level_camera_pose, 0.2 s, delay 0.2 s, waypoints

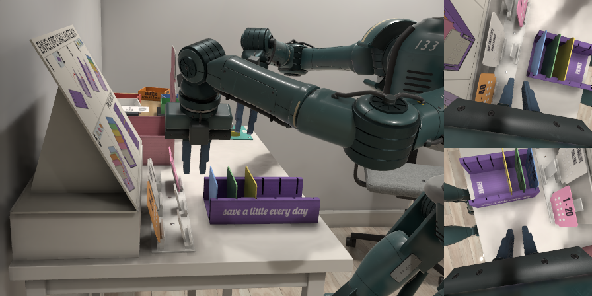R 64 279 1180, -11 92 -37, -98 -16 -12, 18. L -37 289 909, -5 94 33, 99 0 12, 18. Base. Camera 414, 1 27 96, 100 -4 0
R516570545489592463402484488018 L491572477495594533599500512018 B500500500

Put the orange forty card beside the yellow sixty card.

L475570463497594533599499513018
